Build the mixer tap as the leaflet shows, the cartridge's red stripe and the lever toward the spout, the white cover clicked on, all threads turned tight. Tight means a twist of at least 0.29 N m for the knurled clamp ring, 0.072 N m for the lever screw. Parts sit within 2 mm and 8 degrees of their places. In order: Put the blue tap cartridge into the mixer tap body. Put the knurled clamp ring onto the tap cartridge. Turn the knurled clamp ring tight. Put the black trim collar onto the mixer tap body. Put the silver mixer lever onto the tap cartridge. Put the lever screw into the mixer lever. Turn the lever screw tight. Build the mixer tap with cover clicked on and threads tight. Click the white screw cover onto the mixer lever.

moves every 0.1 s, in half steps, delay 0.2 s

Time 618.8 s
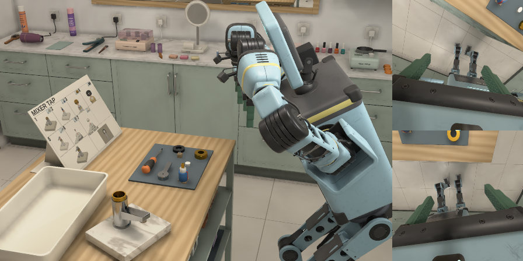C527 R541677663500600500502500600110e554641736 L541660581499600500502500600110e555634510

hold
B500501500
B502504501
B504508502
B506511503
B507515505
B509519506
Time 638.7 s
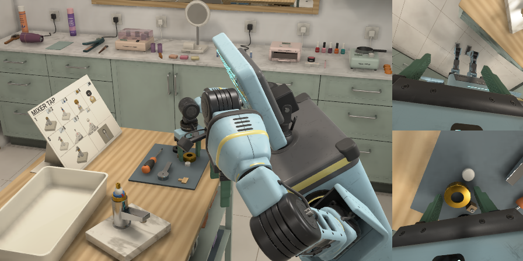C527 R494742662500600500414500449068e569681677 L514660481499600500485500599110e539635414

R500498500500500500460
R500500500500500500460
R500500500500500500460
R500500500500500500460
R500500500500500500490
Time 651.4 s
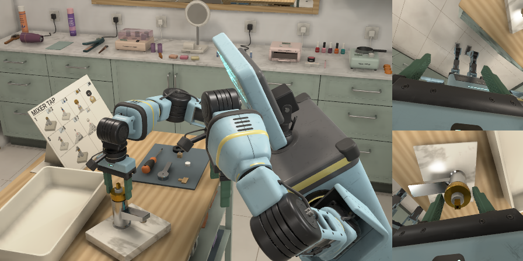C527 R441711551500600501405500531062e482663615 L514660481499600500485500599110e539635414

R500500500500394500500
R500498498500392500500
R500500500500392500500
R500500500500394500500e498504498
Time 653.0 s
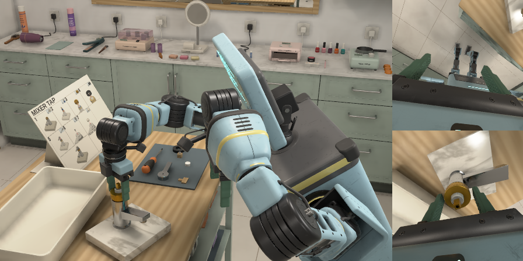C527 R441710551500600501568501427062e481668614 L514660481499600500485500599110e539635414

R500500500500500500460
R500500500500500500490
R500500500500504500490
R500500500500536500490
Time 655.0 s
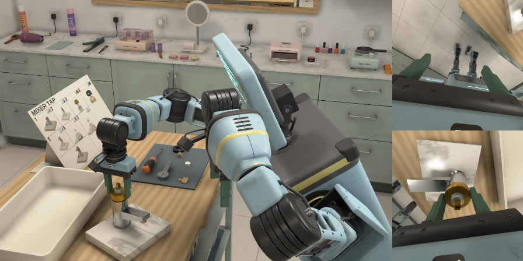C527 R441710551500600500417500555051e483662615 L514660481499600500485500599110e540635414

R500500500500608500500
R500500500500608500500
R500500500500608500500e504484498
R500500500500606500500
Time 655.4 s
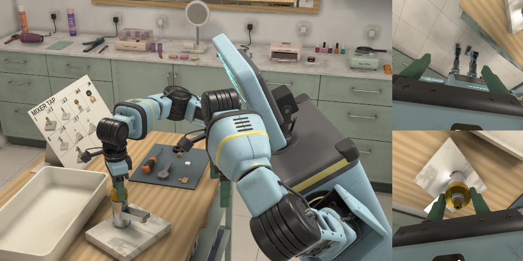C527 R441711551500600501482499598051e483660615 L514660481499600500485500599110e539635414

R500500500500606500500
R500500500500608500500e504486498
R500500500500608500500
R500500500500608500500
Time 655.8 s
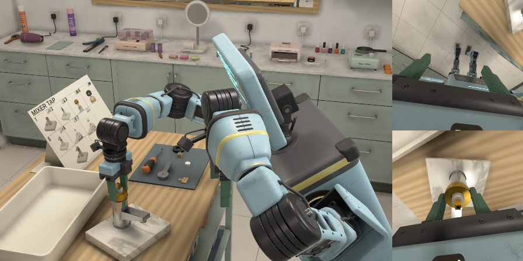C527 R441711551500600501558499581051e484657614 L514660481499600500485500599110e539635414

R500500500500606500500
R500500500500606500500e504484496
R500500500500604500500
R500500500500572500500
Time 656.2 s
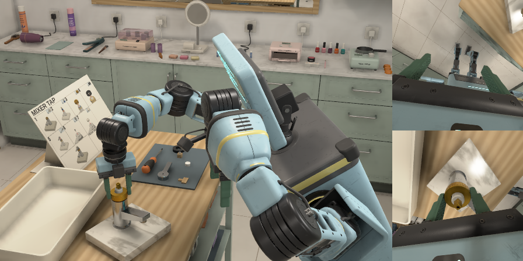C527 R441711551500600501599500515051e485655614 L514660481499600500485500599110e539635414

hold
R500500500500506500500
hold
hold
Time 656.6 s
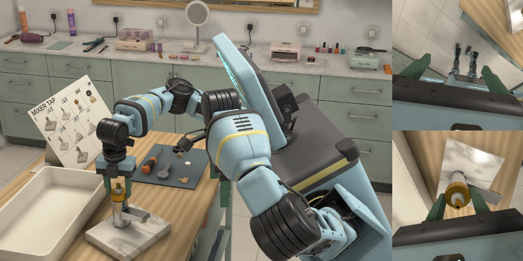C527 R441711551500600501598500483051e485654614 L514660481499600500485500599110e539635414

R500500500500500500510
hold
R500500500500496500500
R500500500500462500500
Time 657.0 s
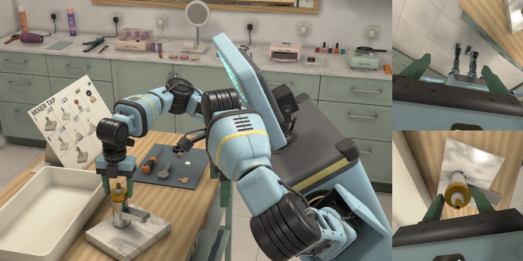C527 R441711551500600501598500482061e485654614 L514660481499600500485500599110e539635414

R500500500500422500500e498508502
R500500500500400500500
R500500500500394500500e498508502
R500502500500392500500
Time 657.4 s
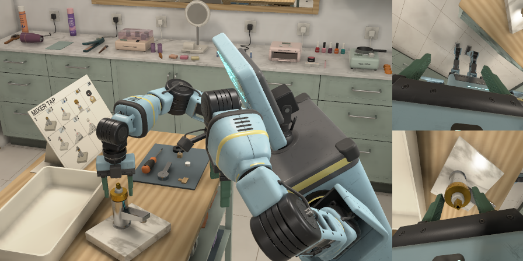C527 R441711551500600501595500530061e484655614 L514660481499600500485500599110e539635414

R500500500500392500500
R500500502500392500500e496512502
R500500502500394500500
R500500500500394500500
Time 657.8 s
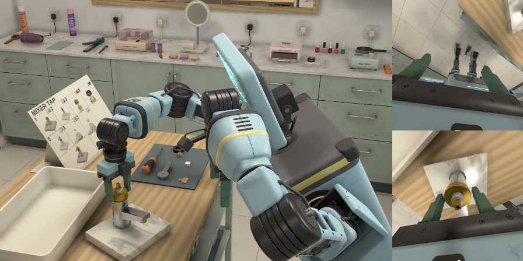C527 R441711551500600501543499590061e484658615 L514660481499600500485500599110e539635414

R500500500500392500500e496512500
R500500500500392500500
R500500500502394500500e498506498
R500500500502394500500
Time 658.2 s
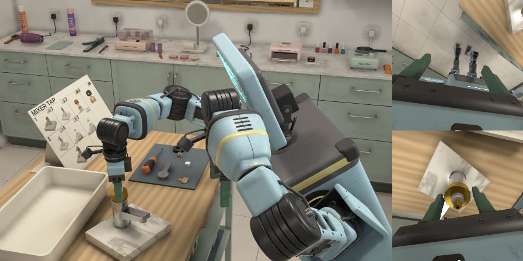C527 R441711551500600500465500594061e483661615 L514660481499600500485500599110e539635414

R500500500500392500500e498506500
R500500500500392500500
R500500500500394500500
R500502500500394500500e498506500
